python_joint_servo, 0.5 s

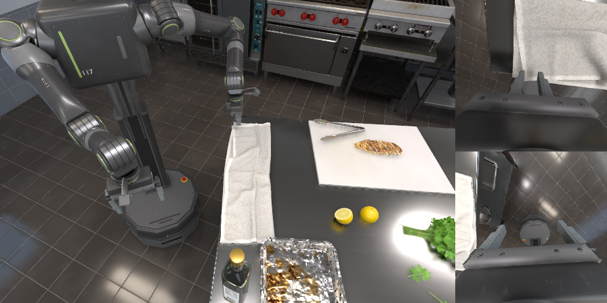R joints 54 -17 64 -5 -116 22, 600 8 194, 0 0 -100, 0 -100 0, 110. L joints -35 63 124 45 -76 89, 225 471 65, 3 10 -99, 90 -43 -2, 27. Torso joints 890. Camera 1060 115 834, -64 23 -73, 35 94 -1
right.servo_j([0.939, -0.290, 1.121, -0.091, -2.019, 0.390])
right.gripper.move(0.110)
left.servo_j([-0.608, 1.092, 2.173, 0.788, -1.319, 1.552])
left.gripper.move(0.027)
torso.move(0.890)

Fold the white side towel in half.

right.servo_j([0.940, -0.289, 1.119, -0.090, -2.018, 0.390])
left.servo_j([-0.698, 1.139, 2.148, 0.796, -1.219, 1.700])
